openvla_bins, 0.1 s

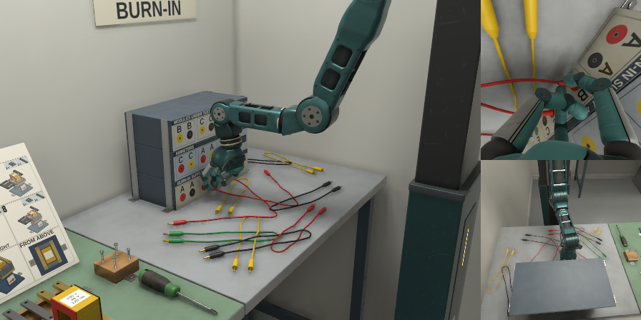R -78 81 1425, -38 74 55, -73 -61 32, 20, tips 0 29 107, 12 7 149, -10 6 149. Base. Camera 1441, -1 -94 -34

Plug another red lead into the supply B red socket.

128 128 128 128 128 128 64 128 128 128 129 128 128 127 129 127 128 128 128
